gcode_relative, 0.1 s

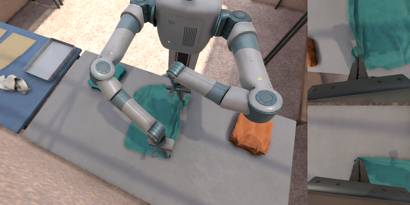R 694 93 49, 19 27 -95, 0 -96 -27, 3. L 381 89 137, -4 18 -98, 0 -98 -18, 3. Base. Camera 793 110 979, -37 -18 -91, -32 95 -6

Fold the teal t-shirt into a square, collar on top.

T1 G91 G1 X0.3 Y-3.3 Z-0.7 A1.2 B-0.3 C0.3 S0.0
T2 G91 G1 X0.0 Y-8.1 Z-4.4 A1.0 B0.0 C0.1 S5.7
